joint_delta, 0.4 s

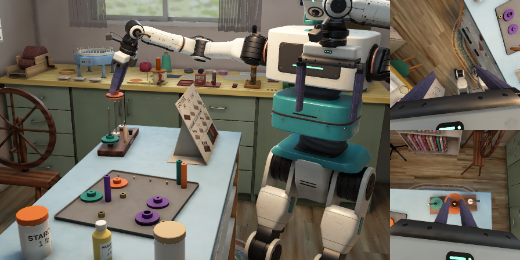R joints 112 113 -92 89 -114 93 42, 240 -763 985, 13 -35 -93, -94 -34 0, 29. L joints 122 39 -96 102 -62 98 -116, 410 161 1101, 0 0 -100, 0 -100 0, 128. Torso joints 348. Base. Camera 1489 536 1419, -77 -55 -32, -59 81 1

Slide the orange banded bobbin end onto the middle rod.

R496499494492498489499490 B500500500
